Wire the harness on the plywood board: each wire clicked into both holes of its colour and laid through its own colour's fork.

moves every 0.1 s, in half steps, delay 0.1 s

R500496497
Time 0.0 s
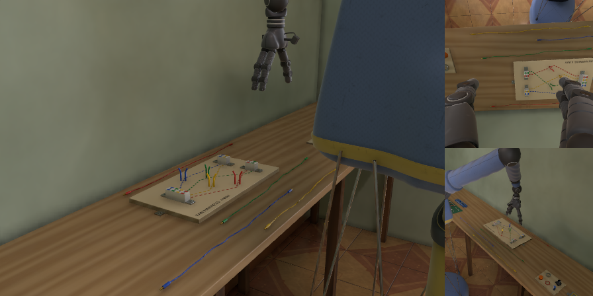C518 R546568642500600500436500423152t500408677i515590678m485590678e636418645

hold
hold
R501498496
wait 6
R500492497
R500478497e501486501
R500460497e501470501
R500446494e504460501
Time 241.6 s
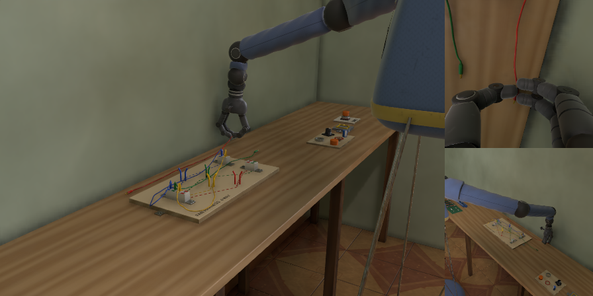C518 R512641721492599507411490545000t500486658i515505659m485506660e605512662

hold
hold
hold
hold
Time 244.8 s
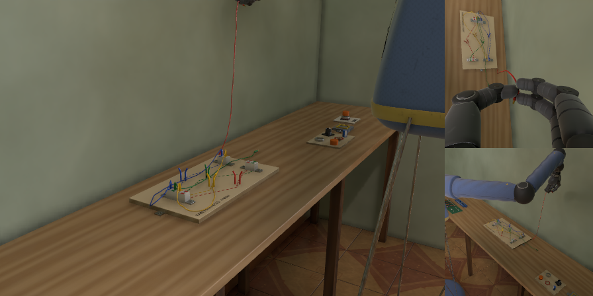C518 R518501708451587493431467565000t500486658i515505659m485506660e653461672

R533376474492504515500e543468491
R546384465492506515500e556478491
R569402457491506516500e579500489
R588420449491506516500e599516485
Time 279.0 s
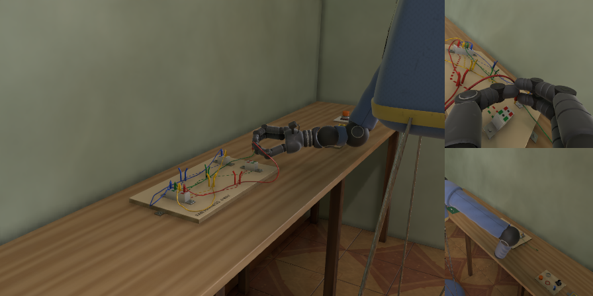C518 R528623639401510505501456590000t500488659i515502659m485508661e670525662

Rt500505497i500499499m500494497
Rm500495498
hold
R499498499i500499500
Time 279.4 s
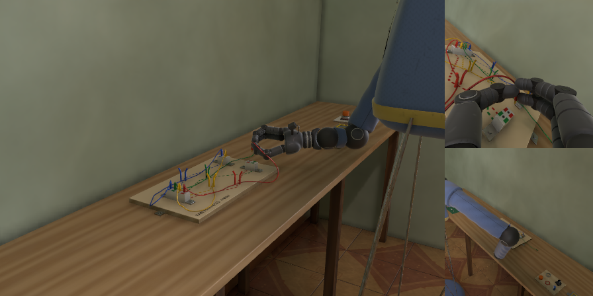C518 R528623639401509506502455590000t500488659i515502659m485508661e669526661

hold
hold
R500496497
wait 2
R501510504480502502500
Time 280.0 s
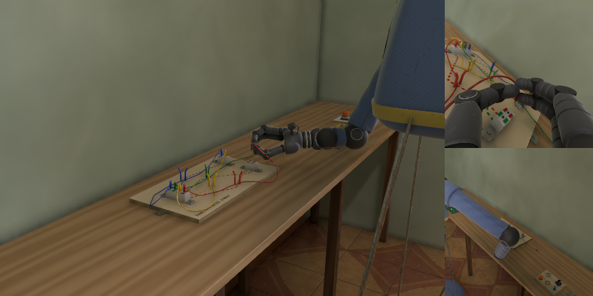C518 R528623639401509506502455589000t500488659i515502659m485508661e669526661

R502524511460504503500
R502528514457504503500
R502524511462502502500i500498499m500494497e492516494
R501510504477502501500t500506496
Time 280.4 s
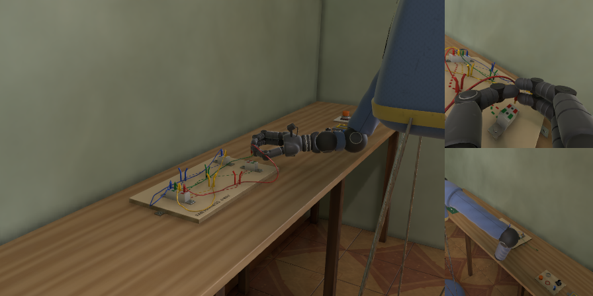C518 R528628641401509507504476597000t500488659i515502659m485508661e669529660

Rt500507495i500497498m500493496
Rt500506496i500498499
Rt500504497i500499499m500495497
hold
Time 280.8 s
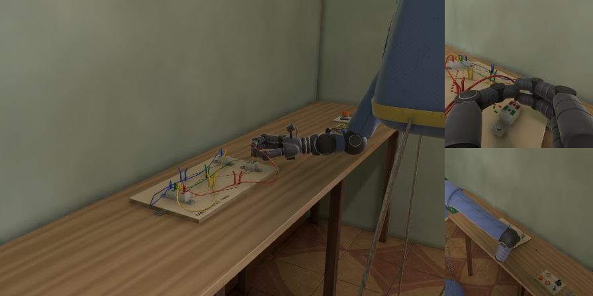C518 R528629642401509506505486599000t500488659i515502659m485508661e668530660

hold
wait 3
R497506497
R493514498503500500500
R490514498
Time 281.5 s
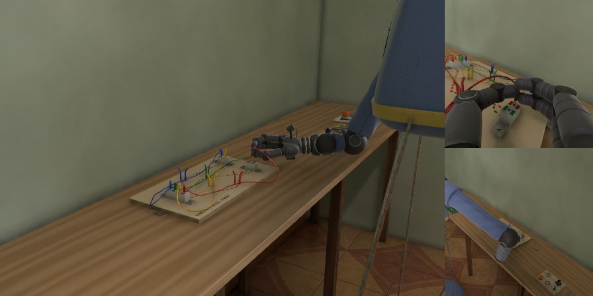C518 R528630642401509507505486599000t500488659i515502659m485508661e668531660

R493508498
R495504497
R496502498
R499502499
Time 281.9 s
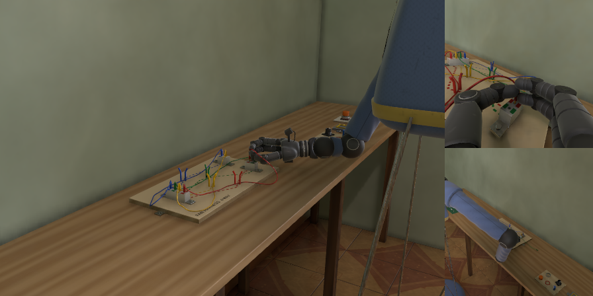C518 R526632642401508507505485599000t500488659i515502659m485508661e666533659

R501504499t500505497m500494497
R503506497t500506497i500498499
R506508498t500507496m500493497
R506508498i500497498m500492496
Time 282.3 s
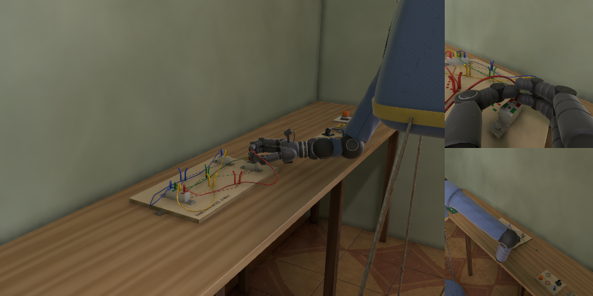C518 R526633642401508507505485599000t500488659i515502659m485508661e665534659

R503508497t500508495
R502508496i500496498
hold
hold
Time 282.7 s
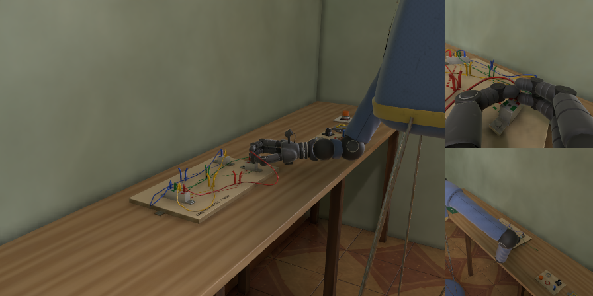C518 R527634643401508507505484599000t500489659i515502659m485509661e665534658

hold
Rt500511492i500493496m500488493
R502506496t500514490i500491494m500486492
R502510496
